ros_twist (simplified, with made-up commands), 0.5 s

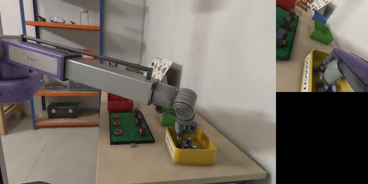R 739 -392 35, 0 0 -100, 68 74 0, 0, tips 15 34 121, 16 64 122, 7 33 70, -8 29 64, -17 31 56. Base. Camera 372 -958 417, 28 92 -28, 96 -28 6

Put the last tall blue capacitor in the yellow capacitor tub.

twist: {linear: {x: -0.002, y: 0.002, z: -0.001}, angular: {x: 0.00, y: 0.00, z: 0.00}}
gripper: {position: 0.000}
thumb: {thumb_x: -0.008, thumb_y: -0.047, thumb_z: 0.028}
index: {index_x: -0.011, index_y: 0.051, index_z: 0.024}
middle: {middle_x: 0.000, middle_y: 0.000, middle_z: 0.000}
ring: {ring_x: 0.000, ring_y: 0.000, ring_z: 0.000}
little: {little_x: 0.000, little_y: 0.000, little_z: 0.000}
cmd_vel: {linear: {x: 0.000, y: 0.000}, angular: {z: 0.000}}
